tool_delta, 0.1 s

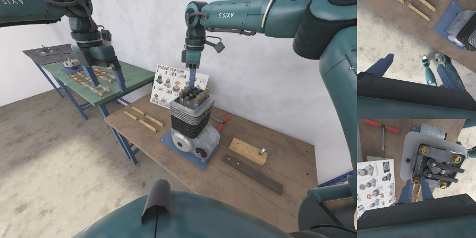R 57 224 472, 0 100 -1, -18 -1 -98, 21. L -244 196 385, 0 100 0, 94 0 -34, 110. Base. Head -7 43. Camera 582, 0 68 73, 100 0 0

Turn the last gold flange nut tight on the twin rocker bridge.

R500500500500500475500 L500500500500500500500 B500500500 E501500
